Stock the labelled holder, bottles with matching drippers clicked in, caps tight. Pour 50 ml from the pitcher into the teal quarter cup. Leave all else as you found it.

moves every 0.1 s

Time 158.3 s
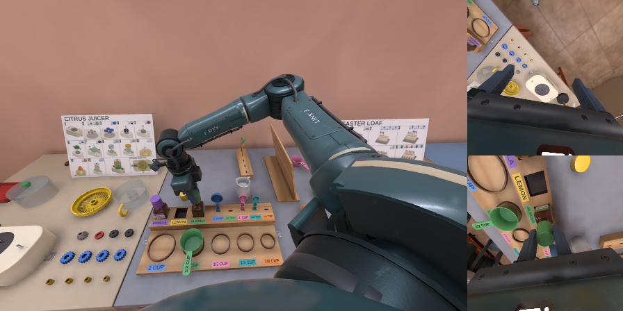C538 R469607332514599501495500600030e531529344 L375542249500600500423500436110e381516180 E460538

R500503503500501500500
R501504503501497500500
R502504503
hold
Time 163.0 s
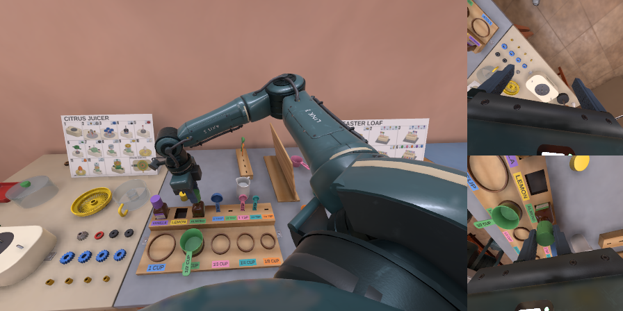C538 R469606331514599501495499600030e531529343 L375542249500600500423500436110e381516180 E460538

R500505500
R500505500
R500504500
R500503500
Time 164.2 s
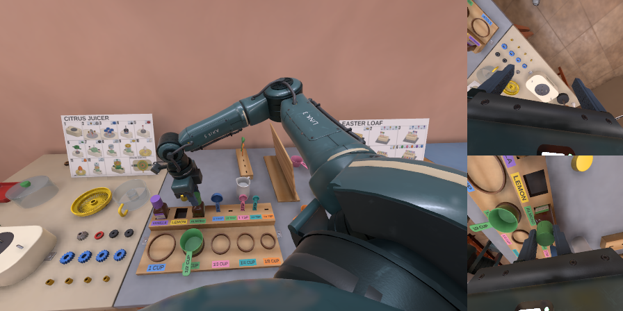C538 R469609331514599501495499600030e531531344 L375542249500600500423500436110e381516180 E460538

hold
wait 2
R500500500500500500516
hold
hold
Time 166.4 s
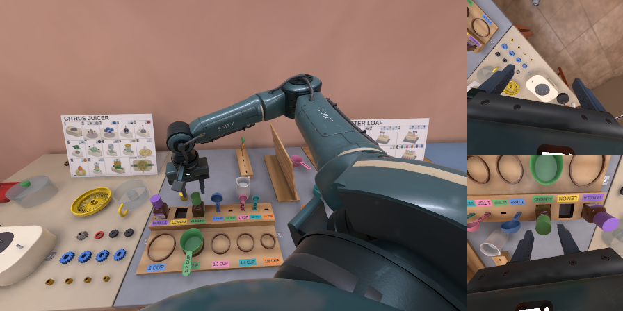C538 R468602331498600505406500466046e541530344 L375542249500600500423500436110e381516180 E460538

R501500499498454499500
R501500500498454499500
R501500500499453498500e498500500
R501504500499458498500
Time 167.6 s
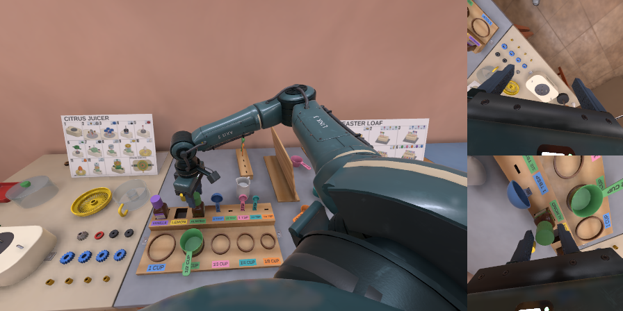C538 R469610331500600500479500402046e540535345 L375542249500600500423500436110e381516180 E460538

R500500500500500500460
R500500500500500500460
R500500500500500500466
hold
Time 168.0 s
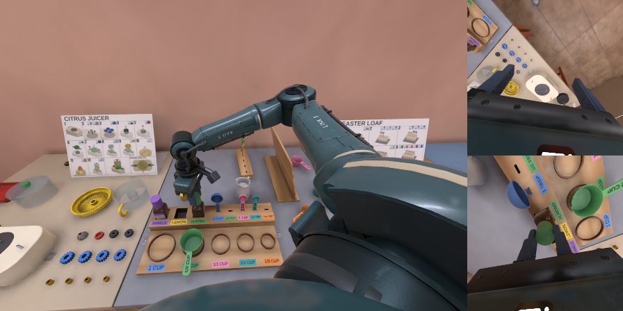C538 R469610331500600500479500402030e540535345 L375542249500600500423500436110e381516180 E460538

hold
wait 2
R500500500500507500500
R500501500500525500500
R501502500500541500500
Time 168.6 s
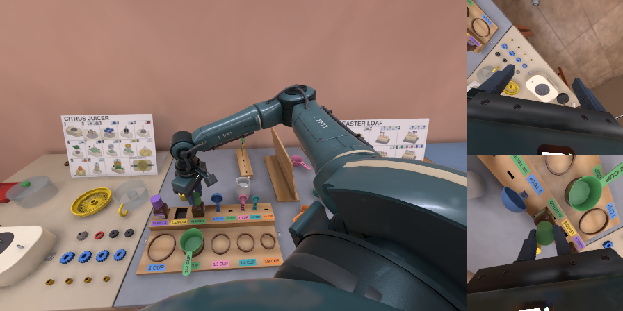C538 R469610331500600500456500410030e540535345 L375542249500600500423500436110e381516180 E460538

R501502500500548500500
R500502500499549499500
R500503499499549499500
R500502499500548499500
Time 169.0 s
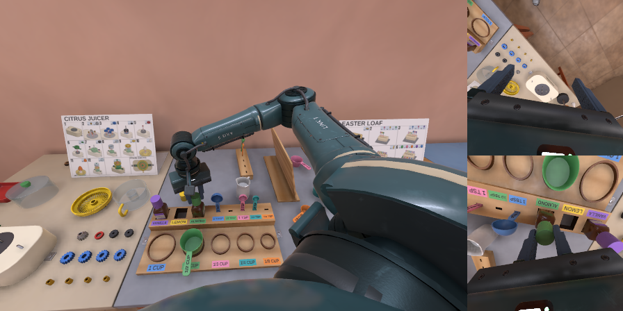C538 R469610331500600500408500461030e540536345 L375542249500600500423500436110e381516180 E460538

R501502500500548499500
R501503500499549500500
R501502500499549500500
R500502499499549499500
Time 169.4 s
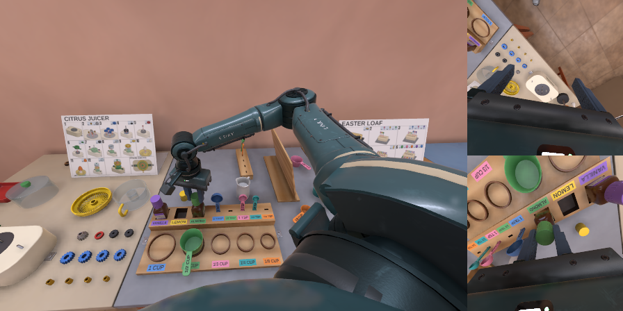C538 R469610331499600501405499530030e541537345 L375542249500600500423500436110e381516180 E460538

R500502499499548499500
R500502499499548499500
R500502499499549500500
R500502499499549500500
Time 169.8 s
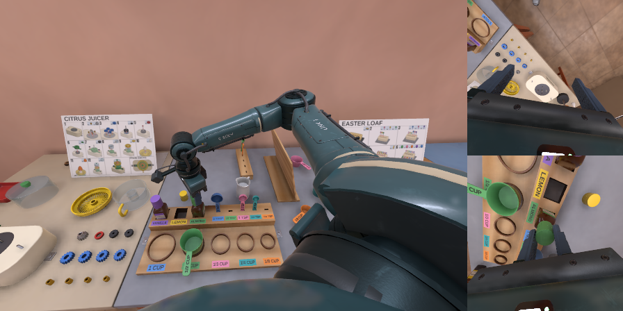C538 R469610331500600501448499585030e540538345 L375542249500600500423500436110e381516180 E460538

R500503499499548500500
R500502500499548500500
R500502500499549500500
R500502500499549500500
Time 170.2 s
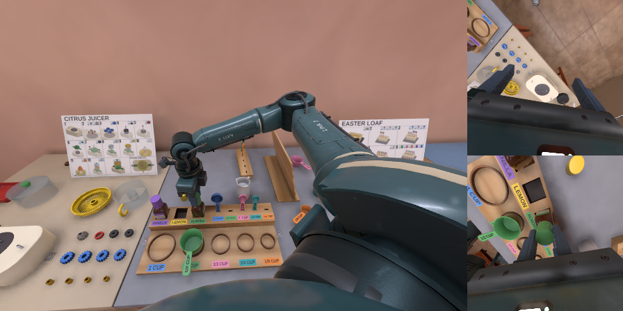C538 R469610331500600501516499599030e541539345 L375542249500600500423500436110e381516180 E460538

R500502500499549500500
R499502500499549500500
R499502500499549500500
R499502500500548500500
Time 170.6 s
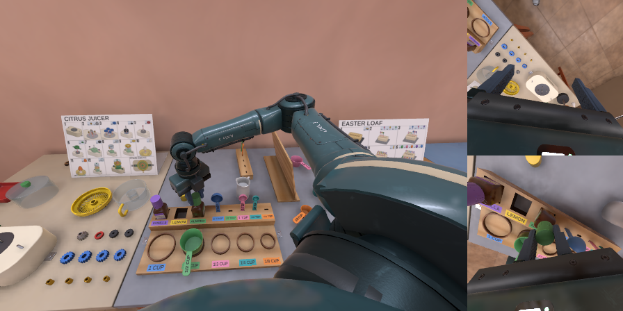C538 R469610331500600500577499564030e541540345 L375542249500600500423500436110e381516180 E460538

R499502500500548500500
R500502500500549500500
R500502500500549501500
R500502500500549500500
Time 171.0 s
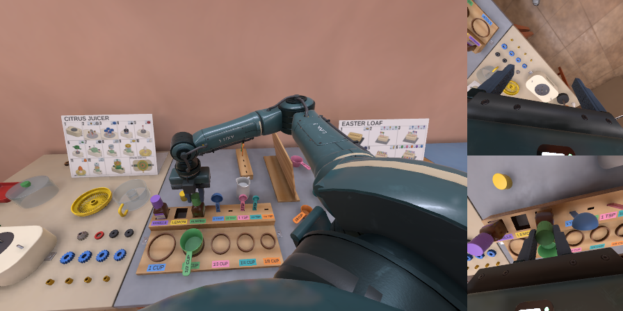C538 R469610331500600500600500498030e541541345 L375542249500600500423500436110e381516180 E460538

R499502501500549500500
R499502501500548500500
R500502501500548500500
R500502501500549500500
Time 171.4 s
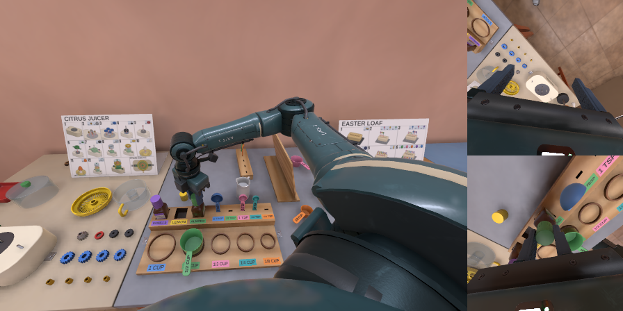C538 R469610331500600500575500434030e541543345 L375542249500600500423500436110e381516180 E460538

R500502501500538500500
R500502501500519500500
hold
hold
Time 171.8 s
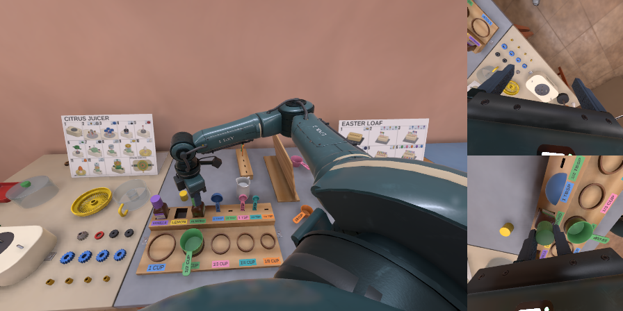C538 R469610331500600500555500417030e541543345 L375542249500600500423500436110e381516180 E460538

R500502500500500501510
hold
hold
hold
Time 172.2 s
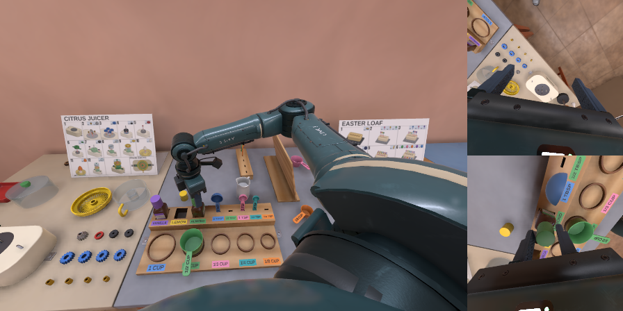C538 R469611331500600500555500417040e542544345 L375542249500600500423500436110e381516180 E460538

R500500500500497500500
R500500500500481500500
R500500500500463500500
R500500500500454500500
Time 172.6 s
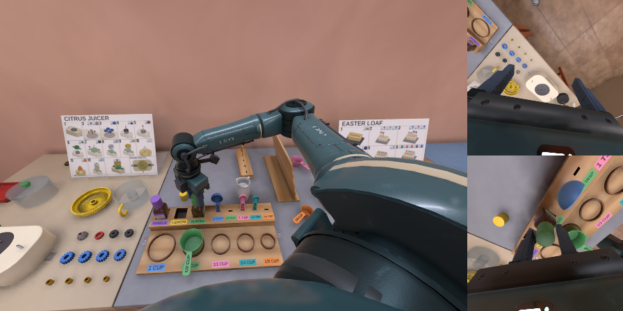C538 R469611331500600500581500441040e542544345 L375542249500600500423500436110e381516180 E460538

R500500500500452501500
R500500500500452501500
R500500500501453501500
R500500500501453500500
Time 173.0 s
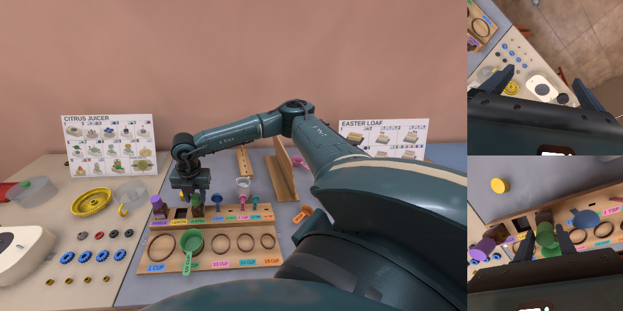C538 R469611331500600500600500507040e542544345 L375542249500600500423500436110e381516180 E460538

R500500500500452500500
R500500501500452500500
R500500501500453501500
R500500500500453501500
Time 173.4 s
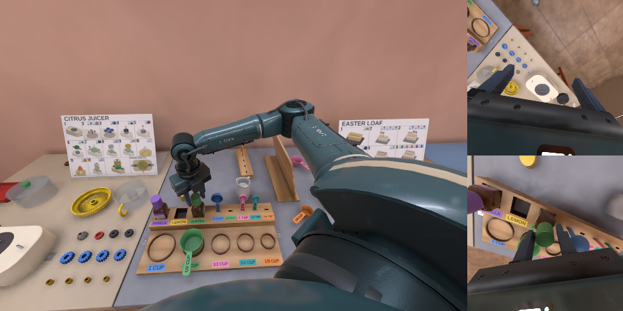C538 R469611331500600500571500570040e542544345 L375542249500600500423500436110e381516180 E460538

R500500500500452501500
R500500500500452500500
R500500500500453500500
R500500500500453501500
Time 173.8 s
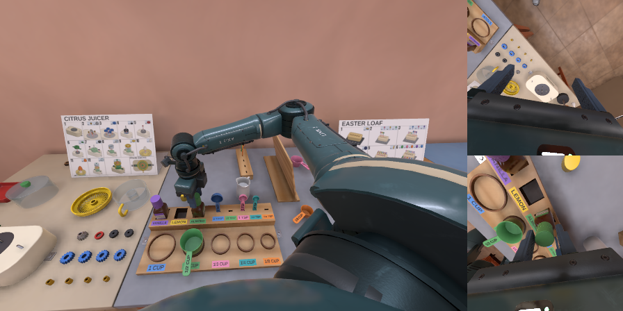C538 R469611331500600500509500600040e542544345 L375542249500600500423500436110e381516180 E460538

R500500500500452501500
R500500500500452500500
R500500500500453500500
R500500500500453501500
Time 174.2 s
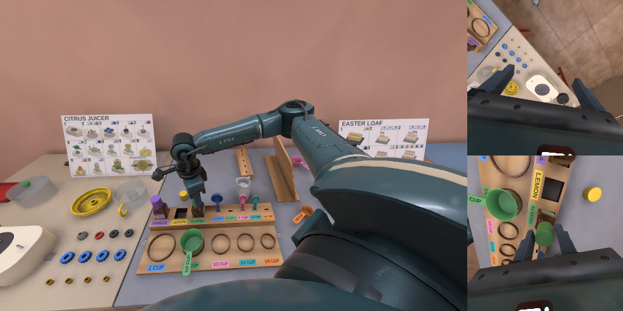C538 R469611331500600500443500582040e542544345 L375542249500600500423500436110e381516180 E460538

R500500500500452501500
R500500500500452500500
R500500500500453500500
R500500500500453501500
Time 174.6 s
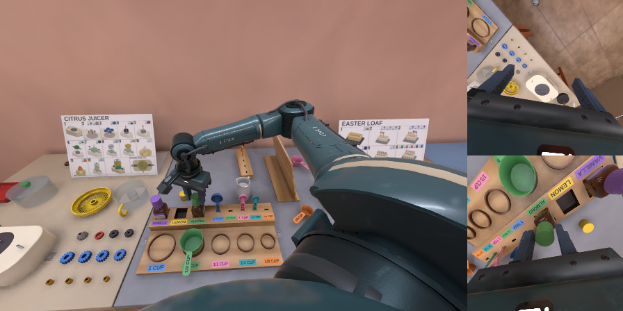C538 R469611331500600500403500526040e542544345 L375542249500600500423500436110e381516180 E460538

R500500500500453501500
R500500500500452500500
R500500500500452500500
R500500500500453501500
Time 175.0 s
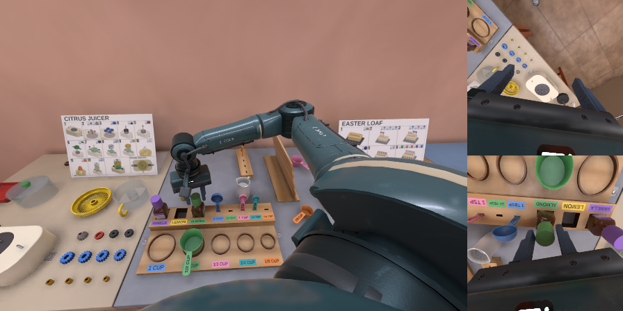C538 R469611331500600500410500457040e542544345 L375542249500600500423500436110e381516180 E460538

R500500500500453501500
R500500500500452500500
R500500500501452500500
R500500500501453501500
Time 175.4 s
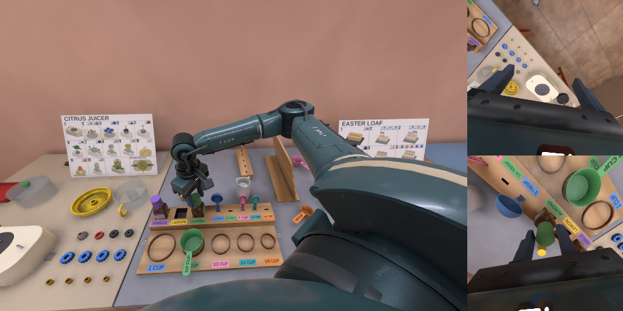C538 R469611331500600500458500409040e542544345 L375542249500600500423500436110e381516180 E460538

R500500500500454501500
R500501500500468500500
R500502500500487500460
hold
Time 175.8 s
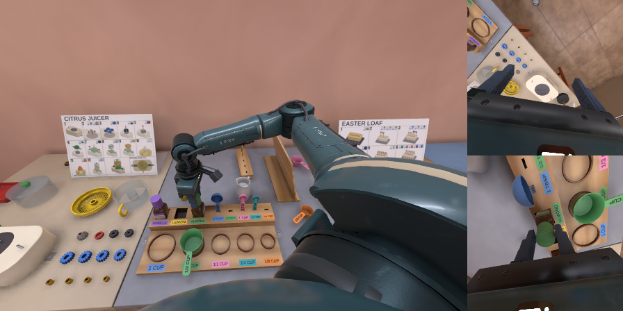C538 R469611331500600500494500400032e542544345 L375542249500600500423500436110e381516180 E460538

R500501500500500500500
R500500500
R500501500
R500502500
hold
R500503500
R500503500500501500500
R500503500500516500500
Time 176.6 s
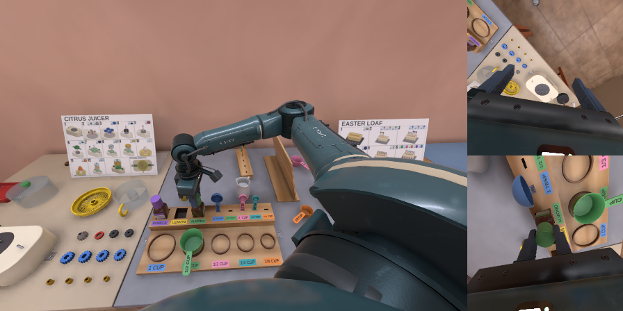C538 R469611331500600500494500400030e542545345 L375542249500600500423500436110e381516180 E460538

R500502500499535499500
R500502501499546499500
R500502500500549500500
R500503500500549500500
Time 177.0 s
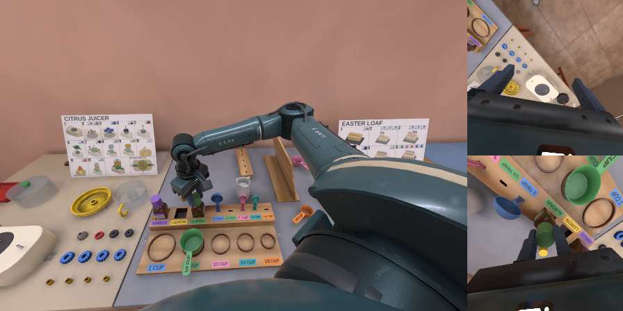C538 R469611331500600500440500420030e542546345 L375542249500600500423500436110e381516180 E460538

R500503500499549500500
R500502500499549500500
R500502500499549499500
R500502500499549499500
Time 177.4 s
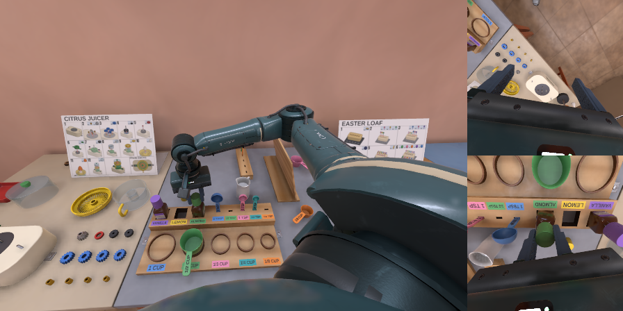C538 R469611331500600500402500479030e542547345 L375542249500600500423500436110e381516180 E460538

R500503500500549500500
R500502500500549500500
R500502500499549500500
R500502500499549500500
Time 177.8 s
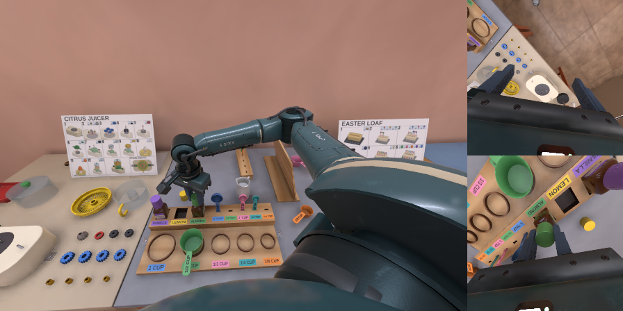C538 R469612331500600500412500547030e542549345 L375542249500600500423500436110e381516180 E460538

R500503500500549500500
R500502500500549500500
R500502500499549500500
R500502500499549500500
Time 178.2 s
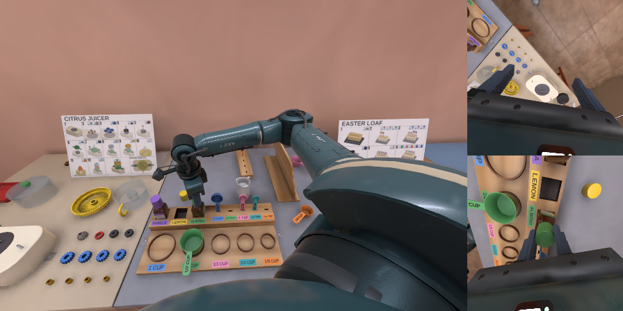C538 R469612331500600500464500593030e543551344 L375542249500600500423500436110e381516180 E460538

R500503500500549500500
R500503500500549500500
R500502500500550500500
R500502500500550500500
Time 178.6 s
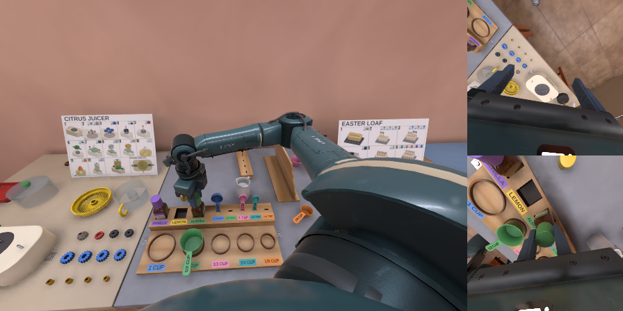C538 R469612331500600500534500594030e543553344 L375542249500600500423500436110e381516180 E460538

R500502500500549500500
R500503500500549500500
R500502501500549500500
R500502501500549500500
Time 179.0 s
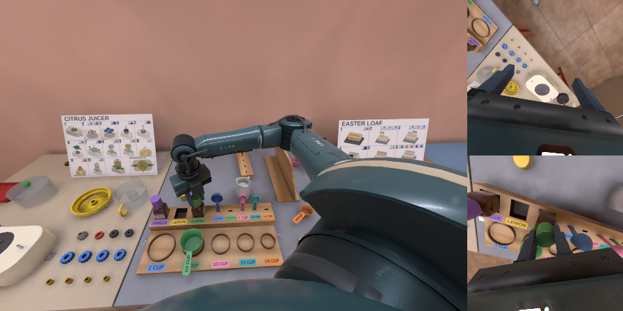C538 R469612331500600500587500549030e543555344 L375542249500600500423500436110e381516180 E460538

R500503501500549500500
R500503501500549500500
R500502501500549500500
R500502501500549500500
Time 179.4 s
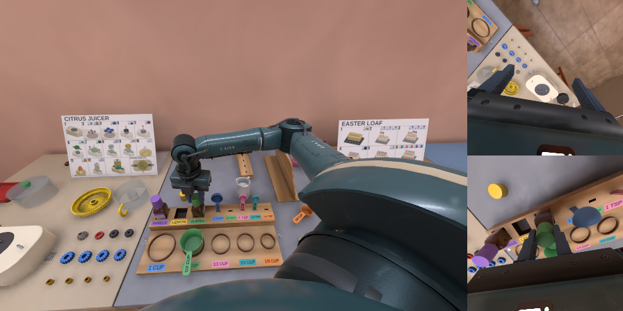C538 R469612331500600500598500481030e543557343 L375542249500600500423500436110e381516180 E460538

R500502501500549500500
R500503501500549500500
R500502501500549500500
R500502501500537500500
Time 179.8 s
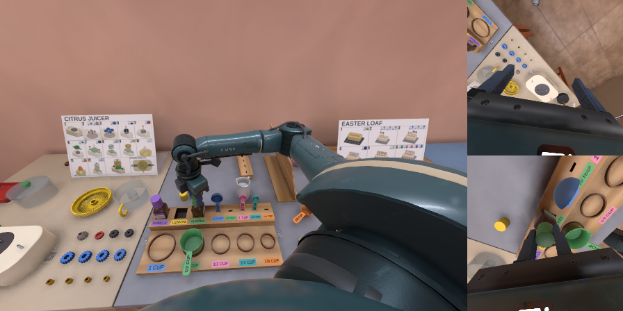C538 R469612331500600500562500422030e543559343 L375542249500600500423500436110e381516180 E460538

R500502501500518500500
hold
hold
R500502501501501500510
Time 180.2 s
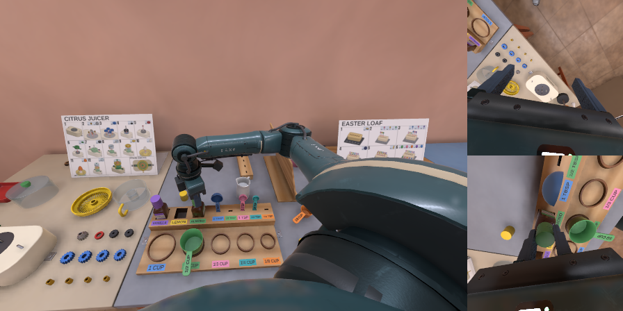C538 R469612331500600500549500413030e543560343 L375542249500600500423500436110e381516180 E460538

hold
R500502500500500500500
hold
R500500500500496500500
